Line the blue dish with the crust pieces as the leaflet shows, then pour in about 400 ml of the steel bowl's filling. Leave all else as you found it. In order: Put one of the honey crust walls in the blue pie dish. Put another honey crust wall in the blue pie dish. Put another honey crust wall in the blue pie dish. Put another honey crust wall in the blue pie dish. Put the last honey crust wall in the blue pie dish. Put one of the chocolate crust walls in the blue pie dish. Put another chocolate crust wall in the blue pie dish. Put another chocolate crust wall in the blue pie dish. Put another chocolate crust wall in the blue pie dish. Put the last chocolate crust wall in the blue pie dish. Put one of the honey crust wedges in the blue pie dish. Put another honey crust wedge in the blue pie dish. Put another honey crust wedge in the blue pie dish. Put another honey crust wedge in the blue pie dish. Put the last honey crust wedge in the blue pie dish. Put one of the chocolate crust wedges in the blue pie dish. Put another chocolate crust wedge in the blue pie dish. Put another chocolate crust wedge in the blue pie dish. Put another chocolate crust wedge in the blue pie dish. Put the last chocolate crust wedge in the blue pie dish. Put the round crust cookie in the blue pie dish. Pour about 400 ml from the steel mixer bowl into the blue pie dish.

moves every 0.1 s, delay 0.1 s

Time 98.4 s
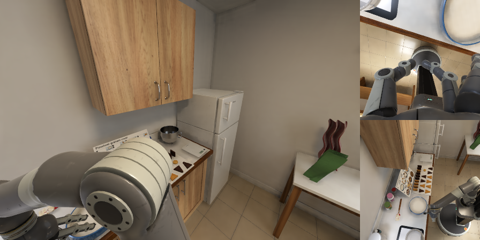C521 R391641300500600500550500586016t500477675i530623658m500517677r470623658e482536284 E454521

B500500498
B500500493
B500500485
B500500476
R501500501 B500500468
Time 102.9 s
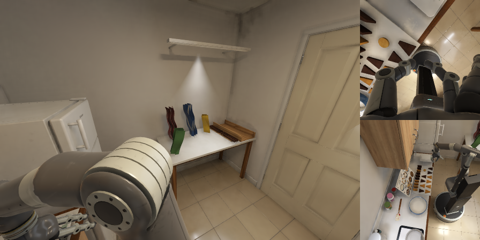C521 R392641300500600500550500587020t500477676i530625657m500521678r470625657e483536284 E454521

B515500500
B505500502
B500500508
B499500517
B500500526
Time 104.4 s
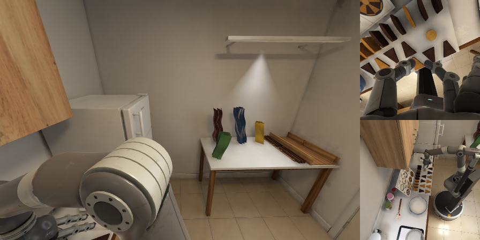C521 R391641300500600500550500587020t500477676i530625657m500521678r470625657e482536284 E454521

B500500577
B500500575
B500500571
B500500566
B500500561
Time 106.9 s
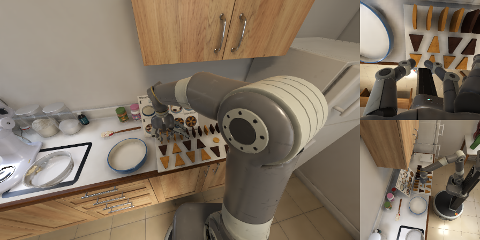C544 R485632360500600500598500518020t500477676i530625657m500521678r470625657e533527280 E504544

hold
hold
hold
hold
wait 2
R497505509
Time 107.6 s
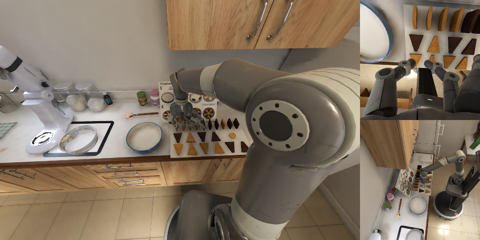C547 R501631361500600500600500506020t500477676i530625657m500521678r470625657e539526277 E511547

R494511519500500499500
R491518531500500498500
R489522538500500498500
R488523540500500498500
R489523539501501498500
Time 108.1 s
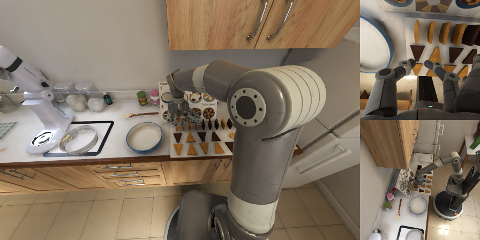C547 R498638374502600500600498506020t500477676i530625657m500521678r470625657e536531292 E511547

R491518530
R494513520501500499500
R497507510
R499504504
hold
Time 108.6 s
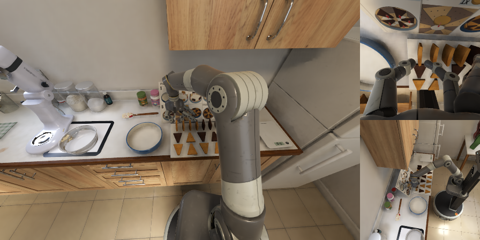C547 R493647388505600499600495505020t500477676i530625657m500521678r470625657e531540306 E511547

R501501500501500500500
hold
hold
R500503501
R501508501
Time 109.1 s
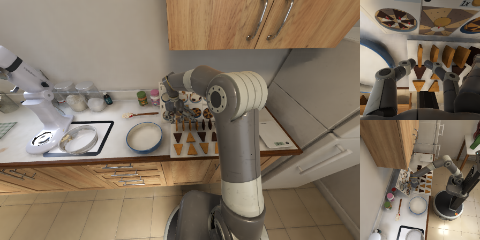C547 R494648388505600500600495505020t500477676i530625657m500521678r470625657e531540307 E511547

R501513501
R501515500
R500512500
R500508500
R500505500
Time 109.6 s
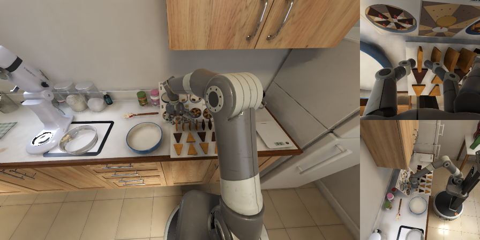C547 R494654389505600500600495505020t500477676i530625657m500521678r470625657e530542309 E511547

hold
R500501500
hold
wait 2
Rt500505500m500495500
hold
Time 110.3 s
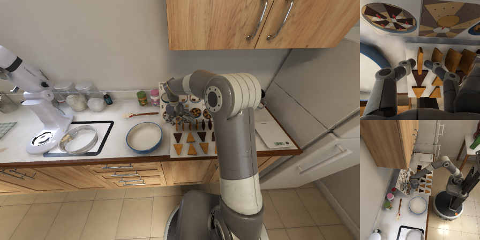C547 R494655389505600500600495505020t500477676i530625657m500521678r470625657e530542309 E511547

Rt500505500
Rt500502500
Rt500503499i500498502m500495499r500498502
Rt500506498i500495505m500491497r500495505
Rt500508497i500493506m500489496r500493506
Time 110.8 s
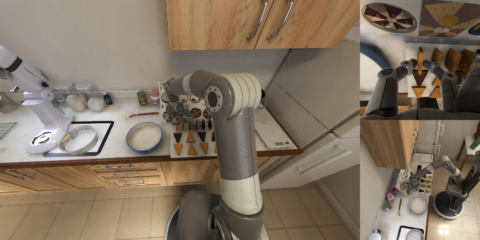C547 R494655389505600500600495505010t500482676i530624657m500515678r470624657e530542309 E511547

Ri500492506r500492506
R500493500t500508497i500492506m500489496r500492506
R500483500i500492506r500492506
R497471499500502500500i500492505r500492505
R490461499500504500500i500492505r500492505
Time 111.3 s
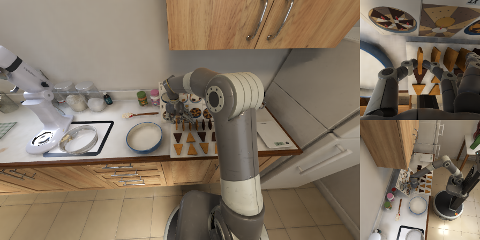C547 R494650389505600500600495505008t500483676i530612667m500515678r470612667e530541308 E511547

R476465499500509500500i500492505r500492505
R457483499500516500500i500492505r500492505
R445497499499521499500i500492505r500492505
R442502499499523499500
R442501499500522500500e470520513
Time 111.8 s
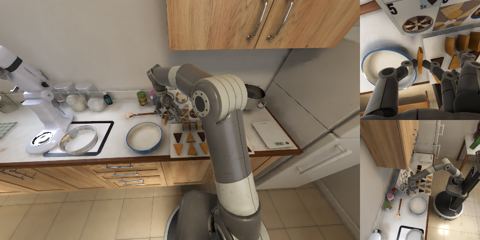C547 R473639388505600498597494477008t500483675i530600674m500515678r470600674e522543307 E511547

R443500498501522501500e470522512
R443500498501522501500e467524510
R443500498500522500500
R445501499500522500500
R447504499501521501500
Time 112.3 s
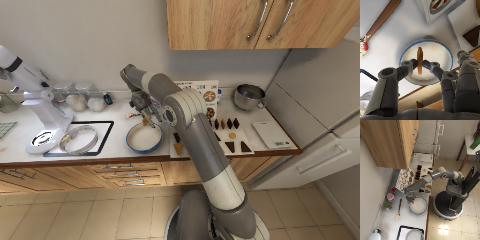C547 R441639387505600496578494438008t500483675i530598675m500515678r470598675e503557314 E511547

R457508499501516501500
R475515499500509501500
R490516501500504501500
R498510501
R500504500
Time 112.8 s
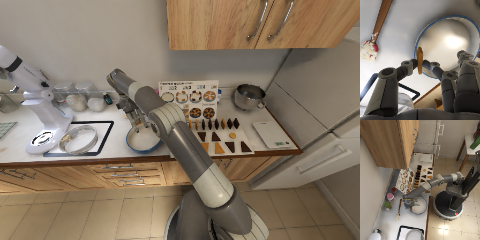C547 R425645387503600496563494422008t500483675i530598675m500515678r470598675e489572317 E511547

R501501500
hold
hold
hold
R501503502499500499500
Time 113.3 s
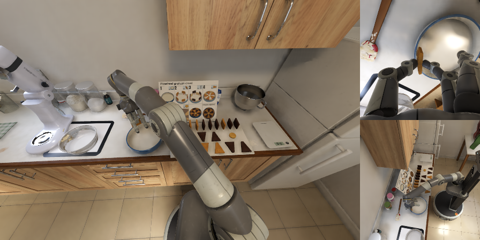C547 R425646387503600496563495422008t500483675i530598675m500515678r470598675e490572317 E511547

R502506504497501499500
R501511503
R501514501
R500515499
R500516500
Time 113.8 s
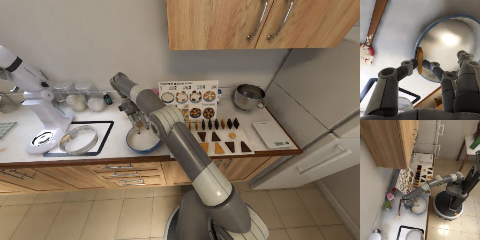C547 R426651388504600493562492422008t500483675i530598675m500515678r470598675e489576319 E511547

R500514501
R500509502
R500505501
R500503500
R500501500
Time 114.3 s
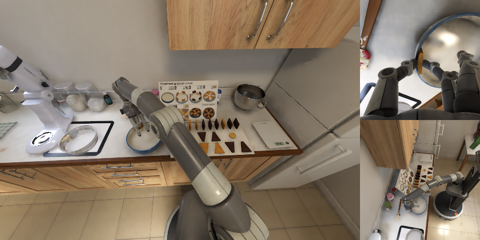C547 R425657388504600493562492422008t500483675i530598675m500515678r470598675e488578320 E511547

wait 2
R500501500t500503499m500494498
Rt500499500m500499500
Rt500498500m500501500
Rt500497500m500503500
Rt500496500m500504500
Rt500496500
hold
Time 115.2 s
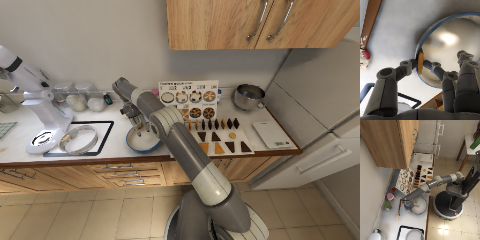C547 R425657388504600493562492422015t500480675i530598675m500518678r470598675e488578320 E511547

Ri500503498m500502500r500503498
R500494500i500514491r500514491
R500483500i500520487r500520487
R508476500500497500500t500499500i500519487r500519487
R522475500500492499500i500513490r500513490
R538481500500488500500i500508494r500508494
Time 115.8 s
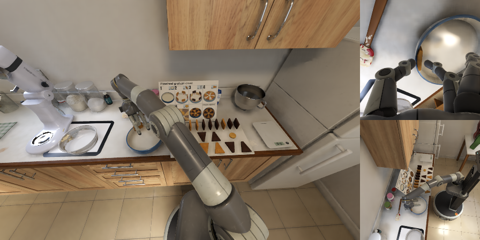C547 R427651388504600493564492423020t500477676i530616664m500521678r470616664e489576319 E511547

R550491500500484500500e537458494
R556497500500481500500i500503498r500503498e540462494
R557499501500480500500
R558500500500480500500
R559499500500481500500
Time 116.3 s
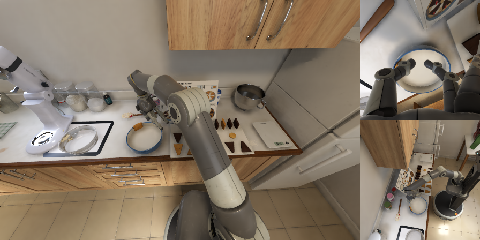C547 R453647389505600496585493447020t500477676i530625657m500521678r470624657e508555315 E511547

R560499501500481500500i500502498r500502498
R559499500500481500500
R558500500500481500500
R557499500500481500500
R551500501500483500500
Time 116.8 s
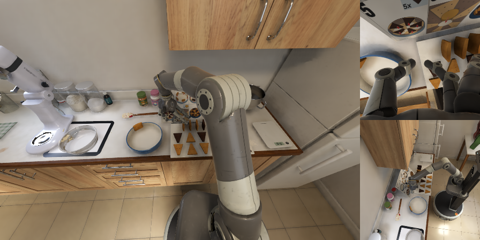C547 R486647389505600499598495483020t500477676i530623659m500521678r470623659e526542308 E511547

R539501501500487500500
R525501500500491500500
R513502500
R506502500500499499500
hold
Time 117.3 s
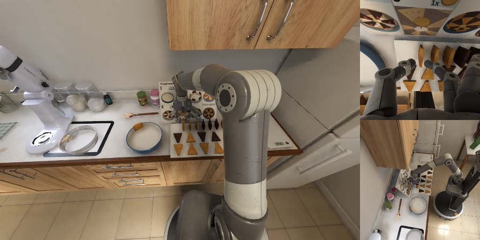C547 R505647389504600501600496505021t500477676i530623659m500521678r470623659e535538305 E511547

R500500500
hold
hold
R500504499
R500509499
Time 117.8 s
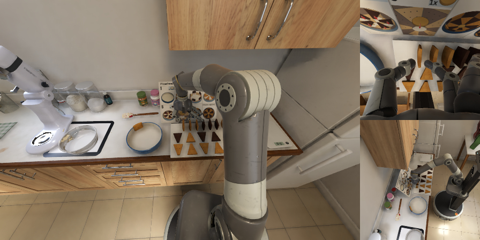C547 R506648389505600501600495505021t500477676i530623659m500521678r470623659e535538305 E511547

R500513499e503504506
R500515500
R500512500
R500508499
R500505499
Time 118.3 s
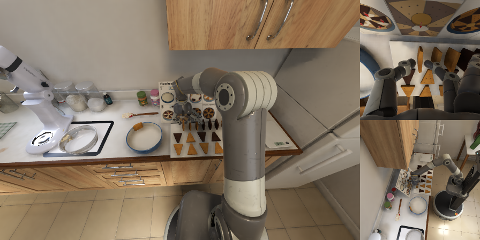C547 R505654389505600501600495505021t500477676i530623659m500521678r470623659e536540307 E511547

R500503500
hold
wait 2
Rt500504500i500502498m500495500r500502498
hold
Rt500504500m500495500
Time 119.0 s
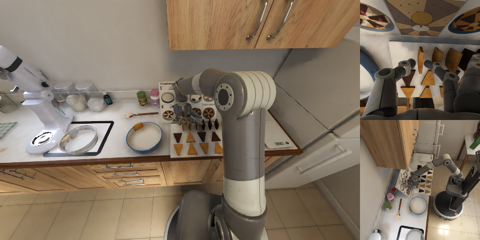C547 R505655389505600501600495505019t500477676i530623659m500520678r470623659e536540308 E511547

Rt500504500m500495500
Rt500504500
Rt500501500m500498499
Rt500503499i500501499m500493497r500501499
Rt500505497i500496503m500489495r500496503
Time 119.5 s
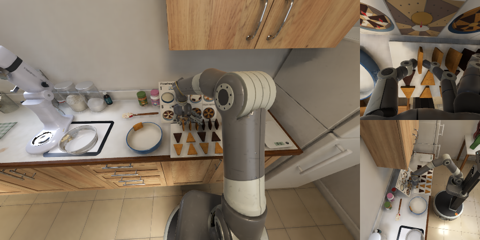C547 R505655389505600501600495505010t500482676i530622659m500515678r470622659e536540308 E511547

R500494500t500506497i500492506m500488495r500493506
R500484500t500507497i500492506r500492506
R498471498500498500500i500495504r500494504
R494461495499495500500i500499501r500495503
R483465486499488500500i500500499r500493504
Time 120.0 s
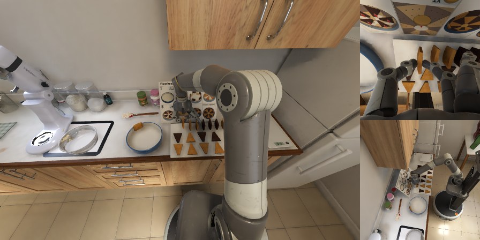C547 R505646388505600501600495508008t500482675i530609670m500514678r470611668e536538305 E511547

R467482475500477500500i500499500r500492505
R457496468500470500500r500492505
R455500466500468500500r500493504
R456500467500468500500
R456499466500468500500
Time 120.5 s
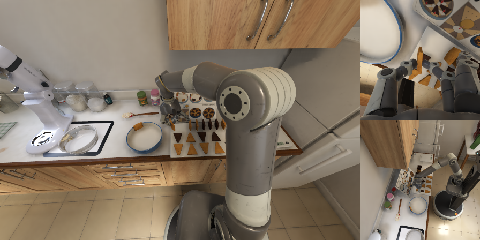C547 R485639373504600503584495554008t500482675i530602674m500514678r470601674e533533296 E511547

R455499467500468500500
R455500467499468500500
R456500466499469500500
R456500466500469500500
R457501467500469501500
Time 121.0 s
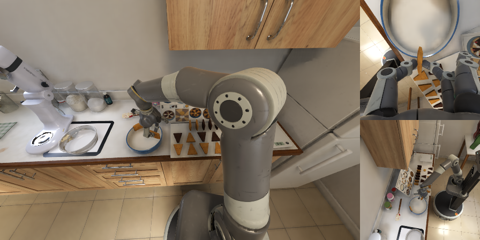C547 R460639355502600505536495593008t500482675i530602674m500514678r470599675e528532292 E511547

R459503469499470501500
R468508477499477500500e491506509
R482515487500487500500e494506510
R493516495500495501500
R499510498
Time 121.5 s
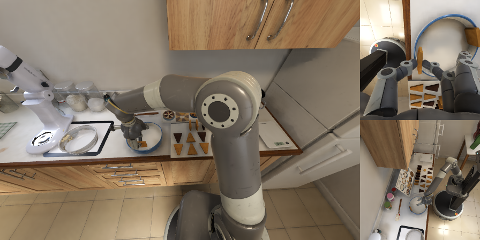C547 R443644342500600505494495600008t500482675i530602674m500514678r470599675e523535294 E511547

R500504499i500506496r500498500
hold
Rr500498501
Rr500497501
hold
R500501500
R500504500499500499500
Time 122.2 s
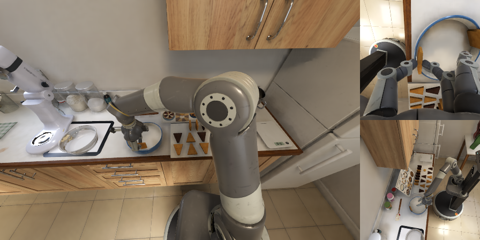C547 R443646342499600505495495600008t500482675i530603673m500514678r470595676e522535296 E511547

R500508500
R500512500
R500515499
R500517499
R500515499
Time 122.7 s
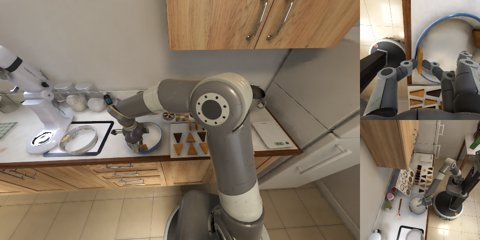C547 R442651342500600504495496600008t500482675i530603673m500514678r470594676e520537298 E511547

R500511498
R501507498
R501504499
R500502500
hold
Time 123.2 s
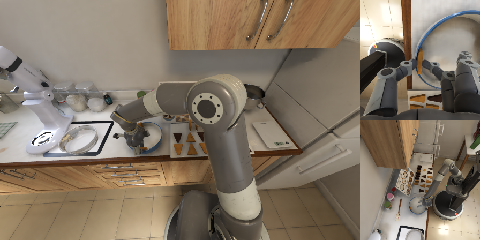C547 R443657341500600504495496600008t500482675i530603673m500514678r470594676e519539300 E511547

hold
Rt500505498i500504498m500492497
Rt500502499i500501499m500497499
Rt500499500i500499500m500501500
Rt500498500i500499501m500502500
Rt500496500i500496502m500503500
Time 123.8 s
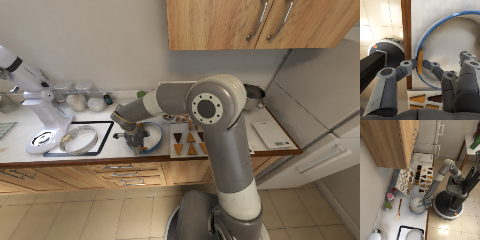C547 R442657341500600504495496600011t500481675i530603673m500515678r470594676e519539300 E511547

Rm500503500
Ri500503499m500504500r500506497
Ri500514491r500518491
R500498500i500516489r500520489
R501490500i500514490m500502500r500516490
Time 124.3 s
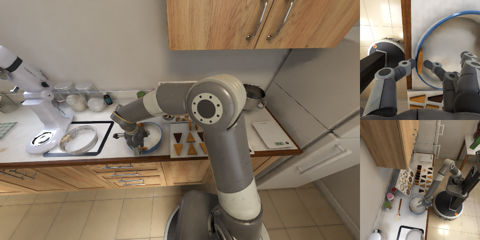C547 R442657341500600504495496600018t500478675i530608670m500520678r470606671e519539300 E511547

R502480501500501500500i500512490m500501500r500514490
R511475506500507500500t500499501i500509493r500511492
R522477514500513500500i500506495
R535486523500520500500r500503497
R544495529500526500500
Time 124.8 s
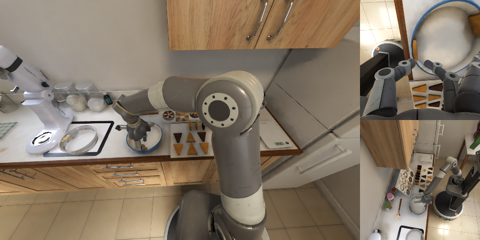C547 R449647346500600505509495599021t500477676i530624657m500521678r470623659e523535295 E511547

R548500531499529500500i500502498r500503497
R548501531500529500500
R548500531500528500500
R548499531500528499500
R548500532500529499500
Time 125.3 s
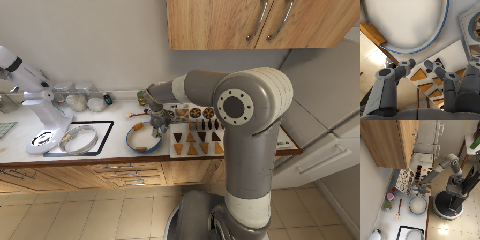C547 R476646363502600503560496580021t500477676i530622659m500521678r470622659e531532293 E511547

R547500531500529499500
R548500531501528499500
R548500531501528500500
R547500530500528500500e512506513
R543501528500526499500e511507514
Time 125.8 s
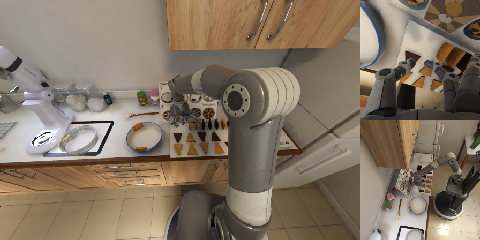C547 R503646380504600501594496535021t500477676i530622659m500521678r470622659e536534297 E511547

R534501522501520499500
R524501516501514499500
R514501509500508500500
R507503504500503500500
hold
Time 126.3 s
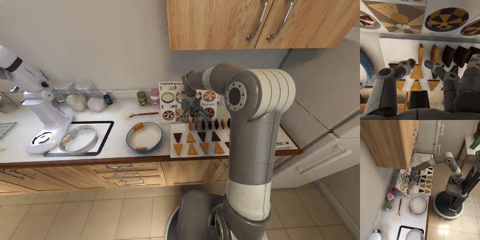C547 R517647390504600500600496506021t500477676i530622659m500521678r470622659e540537303 E511547

hold
hold
hold
R500504500
R499509500
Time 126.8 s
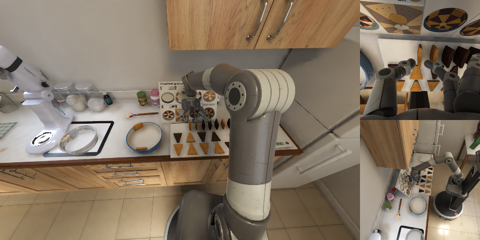C547 R518648390505600500600495506021t500477676i530622659m500521678r470622659e540537304 E511547

R499513500
R499514500
R500512499
R500509499
R500505500
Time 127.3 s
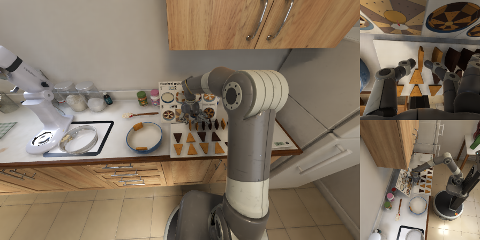C547 R517654390505600500600495506021t500477676i530622659m500521678r470622659e540539306 E511547

R500503500
hold
hold
hold
Rt500506500i500502498m500496500r500502498
hold
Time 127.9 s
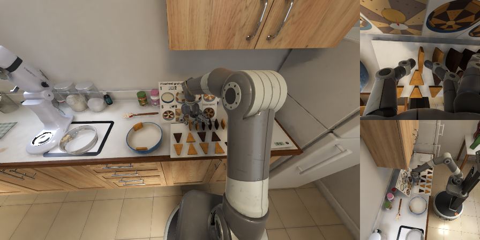C547 R517656390505600500600495506020t500477676i530622659m500521678r470622659e540539307 E511547

Rm500496500
Rt500505500i500503497m500495500r500503497
Rt500502500m500499500
Rt500504498i500502498m500495498r500502498
Rt500506497i500498502m500490496r500498501
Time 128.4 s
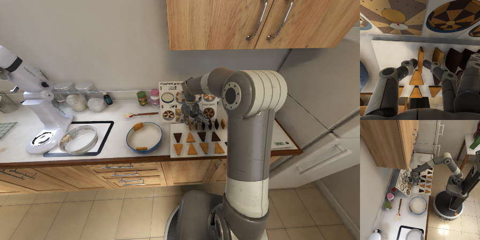C547 R517655390505600500600495506011t500483676i530621660m500517678r470621660e540539307 E511547

Rt500507497i500494505m500488495r500494505
R500494500t500507497i500492506r500493505
R500483500i500492506r500495504
R497471499i500494505r500495503
R492461497i500494504r500494504
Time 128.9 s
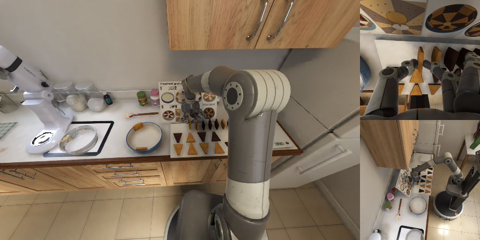C547 R517650390505600500600495506008t500484675i530612667m500516677r470612668e540538305 E511547

R478465493500498500500
R461483487500496499500i500498501r500494503
R449497484499495499500
R445500484499495500500
R446500484500495500500r500495503
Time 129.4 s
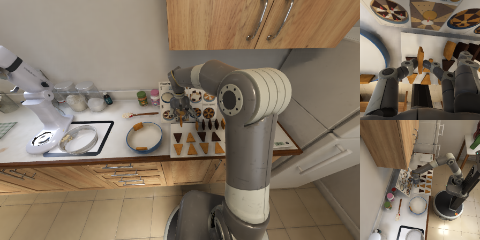C547 R498639384505600500599495512008t500484675i530603673m500516677r470603673e535535299 E511547

R446500482500495500500r500494503
R446500482500496501500
R446500483500495501500
R447500483500495500500r500497501e482509507
R446500483500495500500
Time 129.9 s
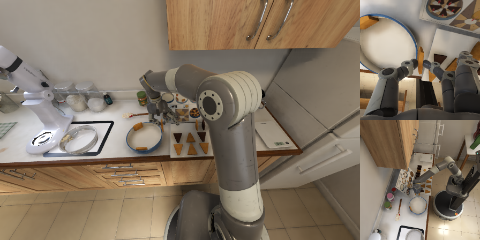C547 R468639374505600501598495521008t500484675i530603674m500516677r470597676e524538300 E511547

R446500484500495501500
R447500483500495501500
R447500483500495501500
R446500483500495501500
R448501483500495500500
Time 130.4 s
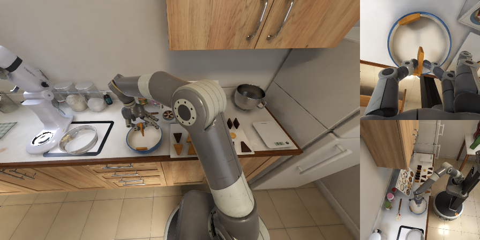C547 R438639365505600501595495530008t500484675i530603674m500516677r470594676e511544304 E511547

R451503484500496500500
R461509488500497501500
R478516493501498501500
R491516497
R498509499
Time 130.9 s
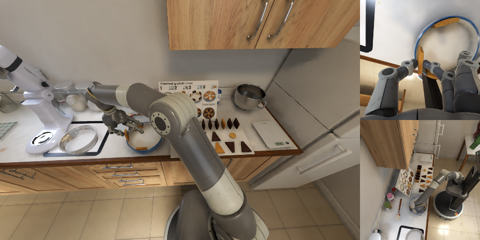C547 R417644358505600502593494536008t500484675i530603674m500516677r470594676e496554305 E511547

R500504500
hold
hold
hold
hold
R501502500500499499500
